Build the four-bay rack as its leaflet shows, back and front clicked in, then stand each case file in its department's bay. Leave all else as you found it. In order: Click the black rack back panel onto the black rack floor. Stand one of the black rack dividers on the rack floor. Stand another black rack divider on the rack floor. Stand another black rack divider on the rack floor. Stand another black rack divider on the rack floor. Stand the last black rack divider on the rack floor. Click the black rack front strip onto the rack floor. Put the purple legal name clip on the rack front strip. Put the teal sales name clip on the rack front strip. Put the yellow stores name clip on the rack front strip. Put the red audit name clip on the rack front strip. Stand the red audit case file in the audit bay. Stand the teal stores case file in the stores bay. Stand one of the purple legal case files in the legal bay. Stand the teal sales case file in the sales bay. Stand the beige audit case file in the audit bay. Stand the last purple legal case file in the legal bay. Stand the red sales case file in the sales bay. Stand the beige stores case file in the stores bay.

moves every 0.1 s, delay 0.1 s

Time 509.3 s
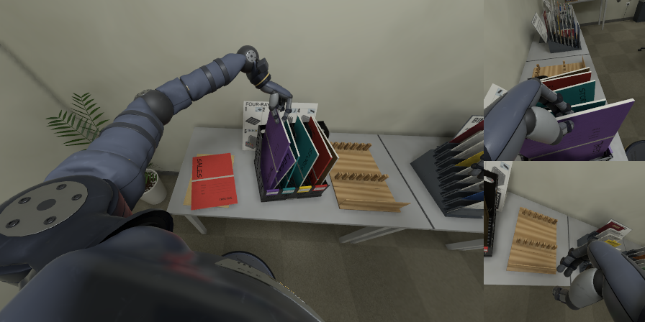C554 R637578292496600492549509587022t515528624i523565625m506565625r490540566l478539560e634551197 L536595362509588453402499481000t514464624i524449625m505448625r490457556l478459551e442566340 E526554

hold
hold
hold
L499510500
L498522500e497507498
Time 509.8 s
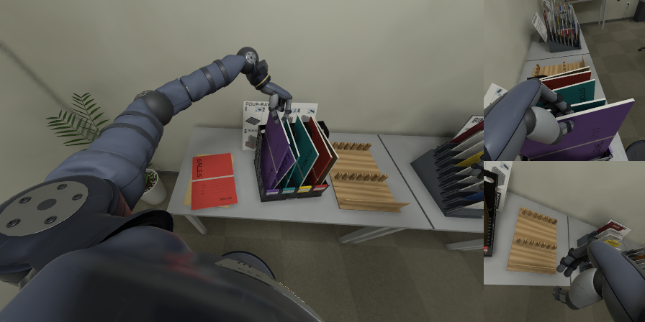C554 R637578292496600492549509587022t515528624i523565625m506565625r490540566l478539560e634551197 L536596362509588453402500481000t514464624i524449625m505448625r490457556l478459551e442566340 E526554

L497528499e497509498
L497527499
L498523499
L499516499
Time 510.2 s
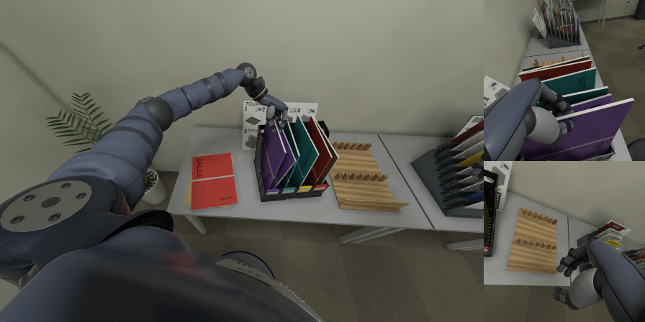C554 R637578292496600492549509587022t515528624i523565625m506565625r490540566l478539560e634551197 L534608362509588453402499481000t515464624i524449625m505448625r490457556l478459551e441570338 E526554

L499512499
L499511499
L499511499
L499511500
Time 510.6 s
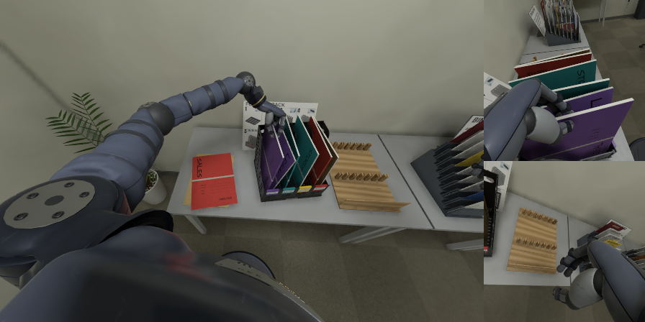C554 R637578292496600492549509587022t515528624i523565625m506565625r490540566l478539560e634551198 L534614362509588453402499481000t515464624i524449625m505448624r490457556l478459551e441573338 E526554

L499512500
L499514500t503481492i498509496m500507496
L499510500t501493498i499503499m500502499
L497509501t499501500i500499500m500499500
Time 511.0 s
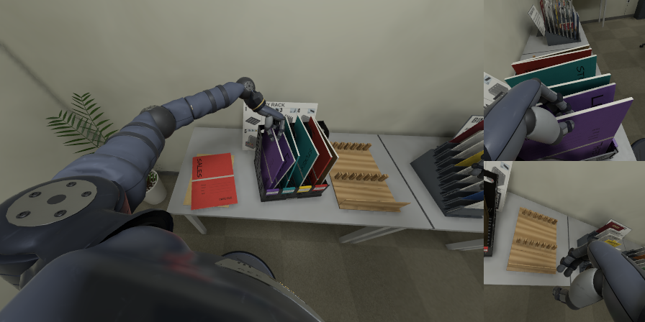C554 R637578292496600492549508587022t515528624i523565625m506565625r490540566l478539560e634551198 L535617362509588453402500481001t516464624i524449625m505448624r490457556l479458551e441576338 E526554

Lt499502500i500498500m500498500
Lt499503500i500497500m500496500
Lt499503499i500495500m500495500
Li500492500m500494500r500502503l500502503
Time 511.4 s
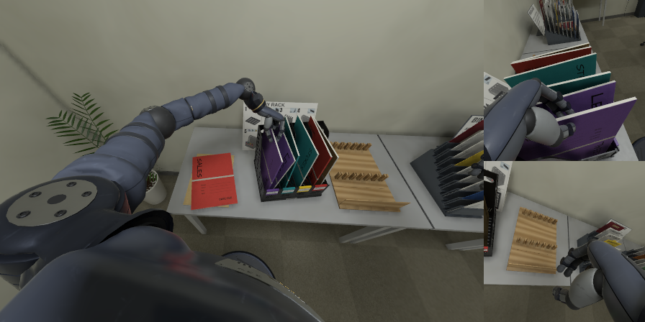C554 R637578292496600492549509587022t515528624i523565625m506565625r490540566l478539560e634551198 L534618362509588454402500481009t515469624i524446625m505445624r490457556l479458550e441576337 E526554

Lt499500500m501495501r500503504l500502507
Lr500502506
Ll499501509
Lt500498500r500500503l499501508
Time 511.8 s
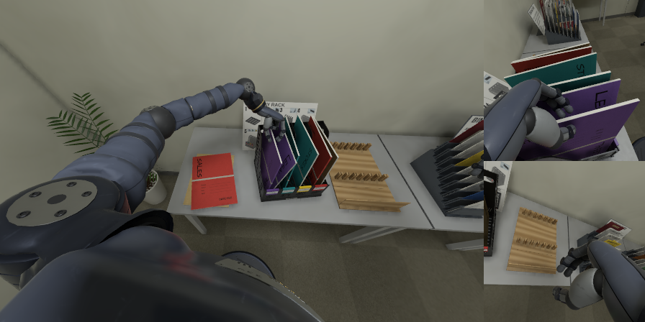C554 R637578292496600492549509587022t515528624i523565625m506565625r490540566l478539560e634551198 L534618362509588454402500481017t514471624i524439625m506439625r490460560l479460556e441576337 E526554

Lt500498500r500500504
Lr500500505l499500506
Lt500498500r500500505
Lr500500505
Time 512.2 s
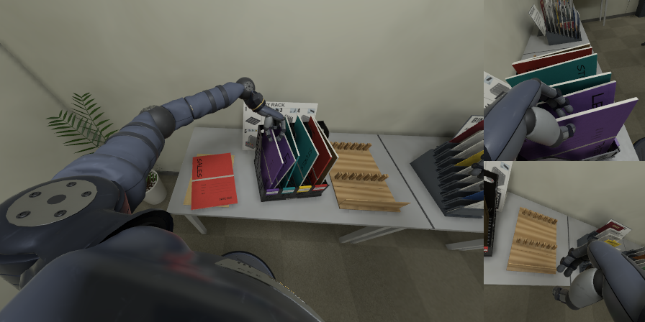C554 R637578292496600492549508587022t515528624i523565625m506565625r490540566l478539560e634551198 L534618363509589455402500481015t515469624i524439625m506439625r490460565l478462562e441576338 E526554

hold
hold
L498496500l500499501
L497484500t500504500i500496500m500495500l500499500
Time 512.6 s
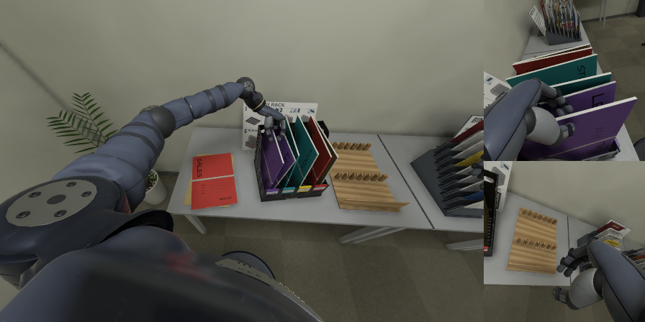C554 R637578292496600492549509587022t515528624i523565625m506565625r490540566l478539560e634551198 L534617363509589455402500481014t515468624i524439625m506439625r490460567l478461564e441575338 E526554

L495476502498497500500t500512500i500487500m500487500r500501500l500500498e492487503
L488479504499494500500t500516500i500483500m500483500r500500498l501500496
L475498507500488500500r500500497l501500496
L462521511500482501500
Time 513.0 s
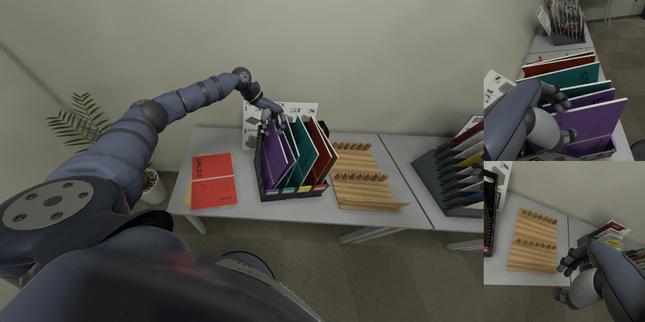C554 R637578292496600492549509587022t515528624i523565625m506565625r490540566l478539560e634551198 L530609363512588454403499474040t515480625i524425625m506425625r490460568l478461562e436571338 E526554

L455535515500478502500
L454538517501477502500
L457540518502477504500e465500483
L459541519503477507500
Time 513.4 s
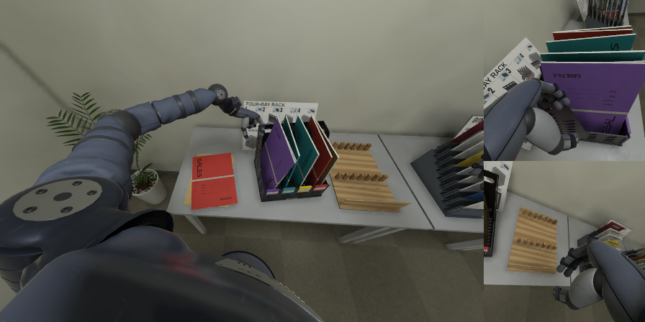C554 R637577292496600492549509587022t515528624i523565625m506565625r490540566l478539560e635551197 L512624370523589461417497444048t514485624i524421625m506421625r490460566l479461560e419574331 E526554

L460541520504477509500
L461542521505477509500
L462542522504478510500
L462541522503478510500
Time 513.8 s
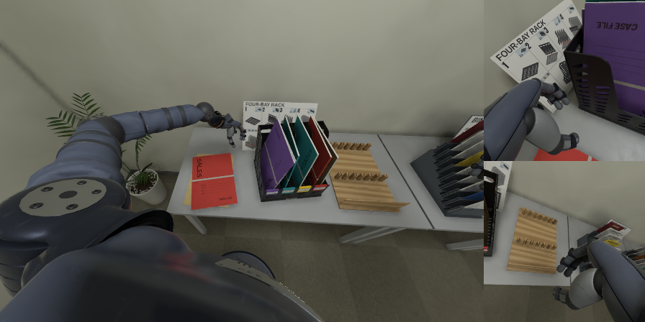C554 R637578292496600492549509587022t515528624i523565625m506565625r490540566l478539560e634551198 L494643380523594474442492419048t515485624i524421625m506421625r490460566l479461560e409574326 E526554

L463541522503478510500
L464541521502478510500
L464541522500477511500
L463543523499477511500
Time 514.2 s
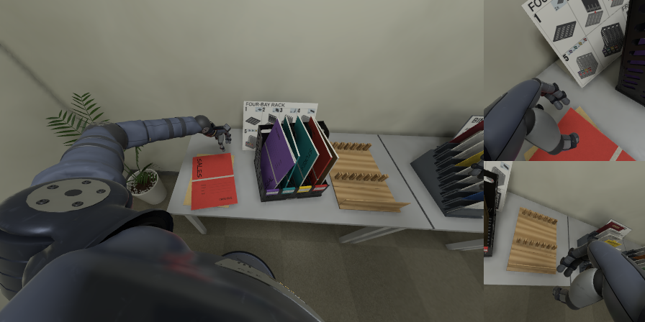C554 R637578292496600492549509587022t515528624i523565625m506565625r490540566l478539560e634551198 L478661390516597483473488404048t515485624i524421625m506421625r490460566l479461560e409578324 E526554

L465543522500479510500e522518505
L469541519500481509500e526518505
L479537514500486507500
L488534507500492504500
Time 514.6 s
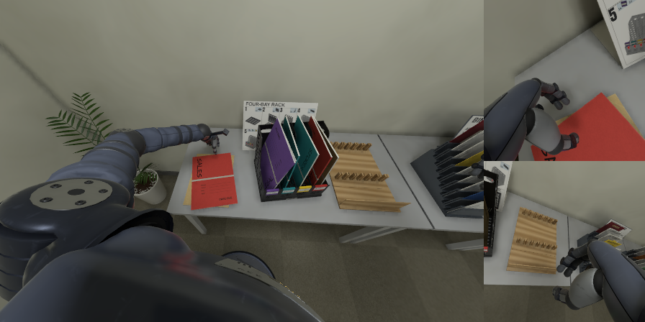C554 R637578292496600492549509587022t515528624i523565625m506565625r490540566l478539560e634551197 L463679399507599485505485401048t515485624i524421625m506421625r490460566l479461560e418586325 E526554

L494530503500496503500
L498525501
L500515500
hold
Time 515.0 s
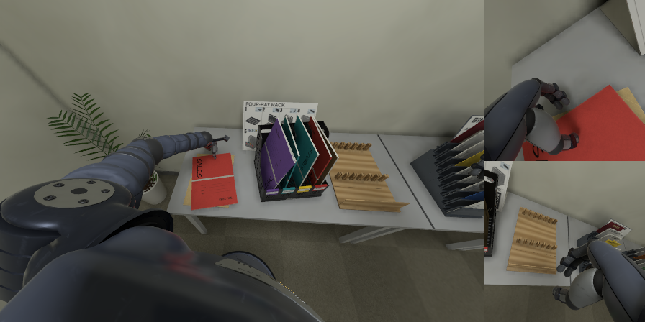C554 R637578292496600492549509587022t515528624i523565625m506565625r490540566l478539560e634551198 L460691400505599485511485402048t515485624i524421625m506421625r490460566l479461560e428593325 E526554

hold
L500500500
hold
L501501501
L503506503501500499500
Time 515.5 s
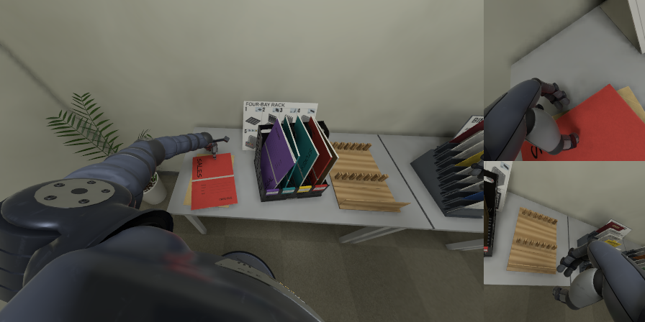C554 R637578292496600492549509587022t515528624i523565625m506565625r490540566l478539560e634551198 L460692401505599486511485402048t515485624i524421625m506421625r490460566l479461560e430594325 E526554

L504511505502500499500
L503510499
L501505491501500500500
L499502485
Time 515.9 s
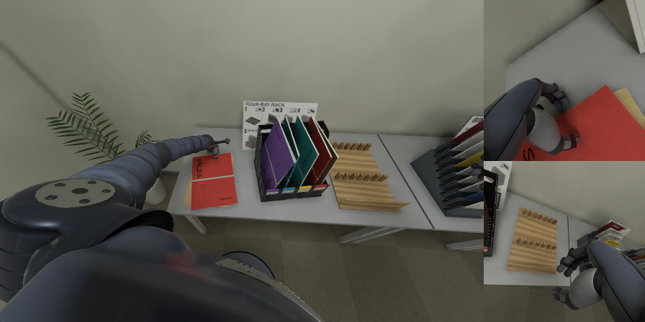C554 R637578292496600492549509587022t515528624i523565625m506565625r490540566l478539560e634551197 L462695401506599487510487401048t515485624i524421625m506421625r490460566l479461560e434597324 E526554

L499500481
L499500473m500502500
L499500467e471495491
L499501464i499502500m500502499e472495490
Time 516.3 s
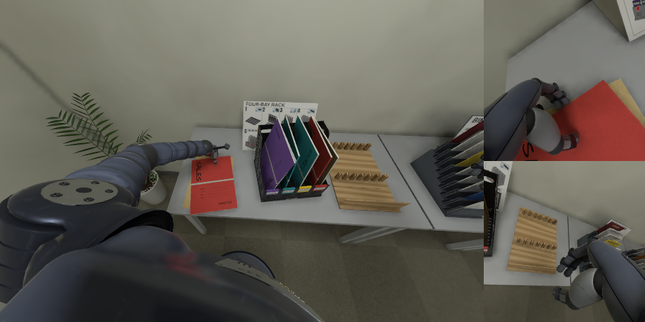C554 R637578292496600492549509587022t515528624i523565625m506565625r490540566l478539560e634551197 L462696391506599488510488401049t515485624i524420625m506420626r490460566l479461560e425596321 E526554

L499500465e476496490
L499494474m500502499
L500488484499501500500t500496500i500500501m500501500
L501484488499505502500t500492500i501500500m500500501
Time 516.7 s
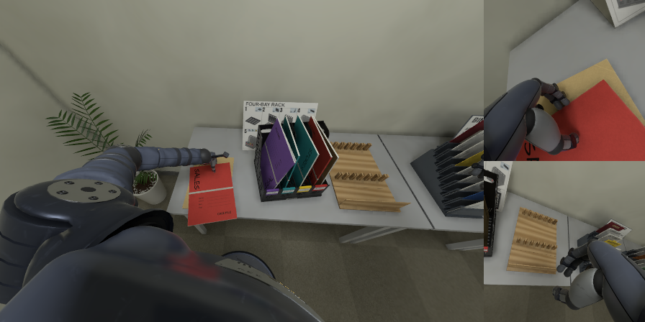C554 R637577292496600492549509587022t515528624i523565625m506565625r490540566l478539560e634551198 L461694378506599488510488401048t515485624i523422625m506422625r490460566l479461560e414593318 E526554

L502482487498510505500t501493499i500503500m500502500r500500499l500500499
L503486479497516508500t500498500i500504499m500503500r499500500l500501500
L504493470497522511500t500497500i500511500m500511500r500500501
L504498464496526513500i500505500m500505500r500500501
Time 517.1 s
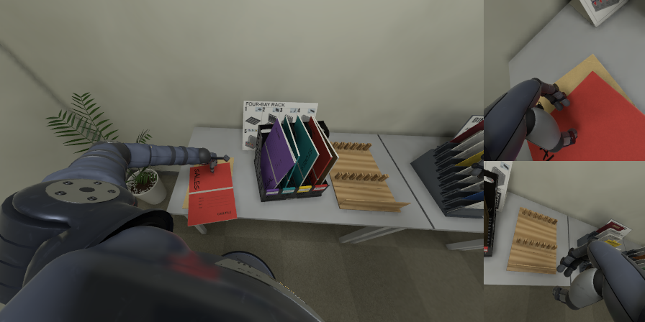C554 R637578292496600492549509587022t515528624i523565625m506565625r490540566l478539560e634551198 L461687370494599486493485401039t515478624i524425625m506424625r490460566l479461560e408588317 E526554

L504498463496527513500t500497500i500505500m500505500
L505498462496526513500t500499500l500499500
L504498462496526513500t501490498i499506499m500506499r500500498l500499498e500495503
L504498461496527513500t500498500i500502500m500503500r500500499l500499500e502496504
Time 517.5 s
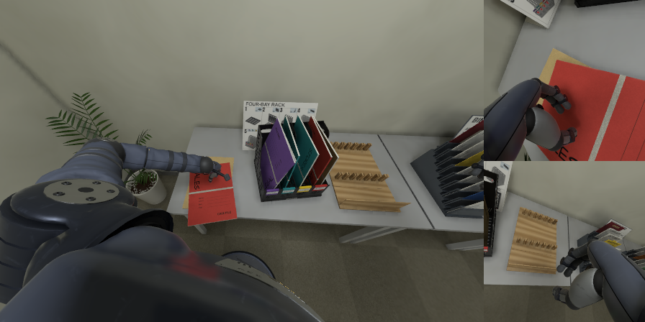C554 R637578292496600492549509587022t515528624i523565625m506565625r490540566l478539560e634551198 L462686354469594488459475412030t515476624i524431625m506430625r490460567l478461560e406586317 E526554

L504498461496527514500t501493498i500504499m500504499l501500499e504499504
L505499461496526514500t500503501i500498501m500499501r500500501l501500501
L504499461496526513500i500499501
L503498461496527513500
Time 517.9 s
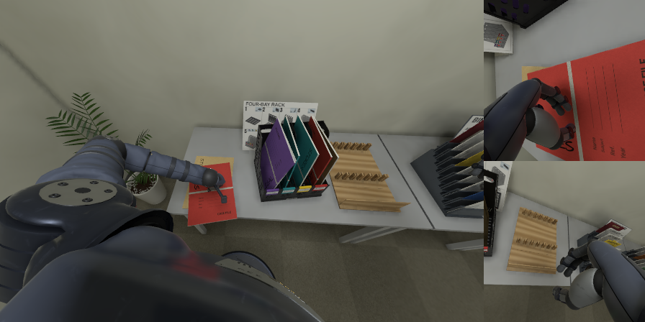C554 R637577292496600492549509587022t515528624i523565625m506565625r490540566l478539560e634551198 L463685337447585501434460436022t516471624i523433625m506434625r490460566l479461559e407585319 E526554

L503498460496527514500
L503499460496526514500
L503499460496526514500e517509505
L503499460496526513500
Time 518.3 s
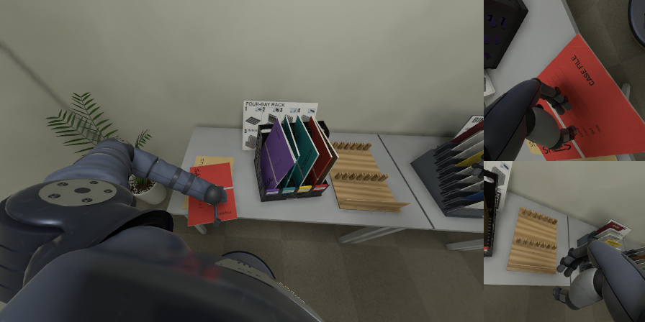C554 R637577292496600492549509587022t515528624i523565625m506565625r490540566l478539560e634551198 L464684320435573521425442469026t515473624i523433626m506433626r490460566l479461560e411589319 E526554

L502498460496526513500
L501498460496526514500
L501499461496526514500
L502501463496525513500e528517500
